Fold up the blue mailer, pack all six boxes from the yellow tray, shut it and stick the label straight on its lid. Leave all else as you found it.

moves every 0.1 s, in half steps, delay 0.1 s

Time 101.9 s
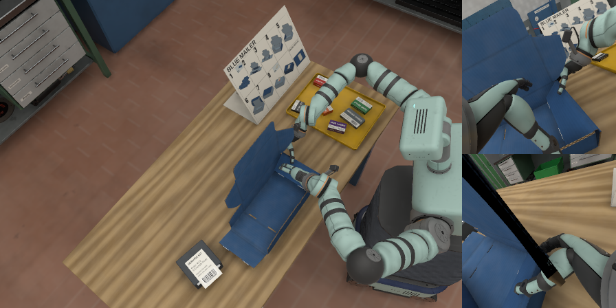C560 R517839428490544411420551533072t518496604i518581605m504581605e597797506 L530820402512594533585507449081t513532589i518390590m504390591e560757307

hold
hold
Rt474521497 L504494503493508505500t500497502i500503502m500503502
L507488507488516510500t500495504i500505504m500505504
L509484507486520514500i500505504
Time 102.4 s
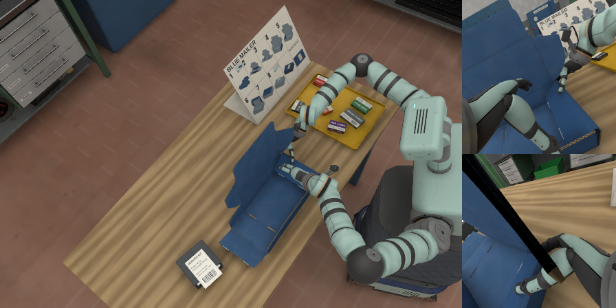C560 R517839428491544411420551533072t518496605i518581605m504581605e597797506 L530820402512594532585507448081t513531589i518390590m504390591e560756307

L511484508484522516500t500497503i500504504m500504504
L513482510482524516500t500498502i500504504m500504504
L513482510484524514500i500505504m500505504
L511484508484522514500t500498502i500507505m500506504
L511486508486520512500t500497502i500508505m500506504
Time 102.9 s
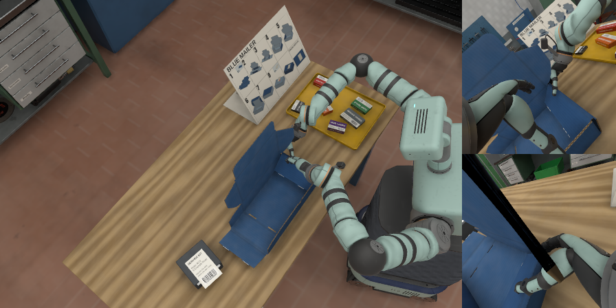C560 R517839428491544411420551533071t518497605i518581605m504581605e597797506 L533816404502599514569509428081t513526594i518398597m504397598e561752311

L511490510491514509500t500497502i500508504m500506503
L511494510495508505500t500496502i500508504m500506503
L509498507497504504500t500496502i500506503m500505503
L509502507t500496503i500505503m500504503
L508506511t500496502i500504502m500505502
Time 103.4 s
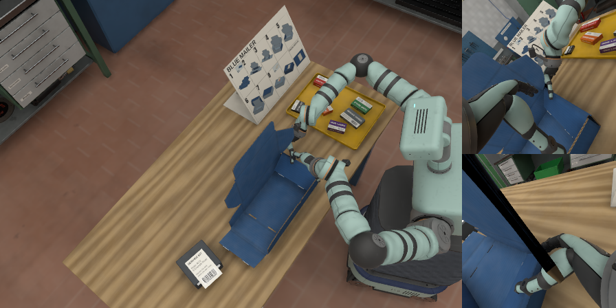C560 R517839428491544411420551533071t518497605i518581605m504581605e597797506 L536814407495600506560507420081t513520597i518409603m504406603e562750315

L508510513t500496502i500504501m500505501
L506512515t500496502i500505501m500505501
L508514515t500496502i500505500m500504500e494498525
L506516515t500496502i500506500m500506500e494498525
L506518515t500496502i500505500m500505500
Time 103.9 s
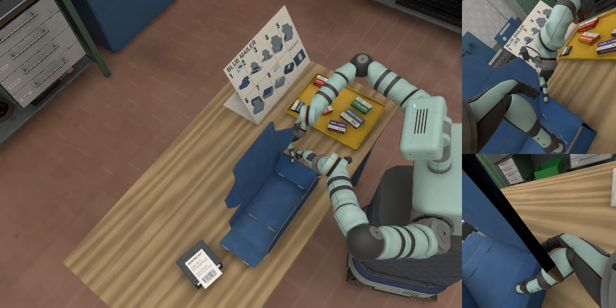C560 R517839428491544411420551533071t518497605i518581605m504581605e597797506 L538816410495600506560507420081t513515601i518416605m504413605e561749320

L506518513t500497502i500505500m500506500
L506518513t500497502i500505500m500506500
L503518510t500496501i500505500m500505500
L503516508t500496501i500505500m500505500
L501514506t500495501i500505500m500505500
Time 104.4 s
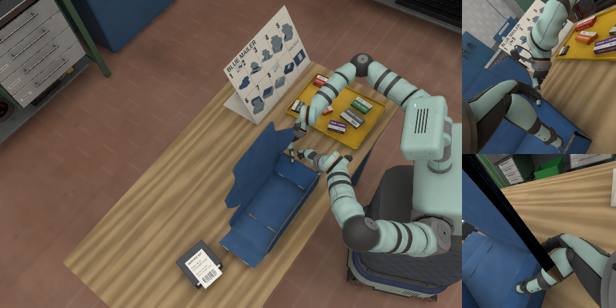C560 R517839428491544411420551533071t518498605i518581605m504581605e597797505 L540822415495600506560507420073t513509604i517425605m504422605e558750326

L499512504t500493501i500505500m500505500
L500510500i500505500m500505500
L500508498t500495500i500505500m500505500
L500508498t500496500i500505500m500505500
L500508500t500496500i500505500m500505500
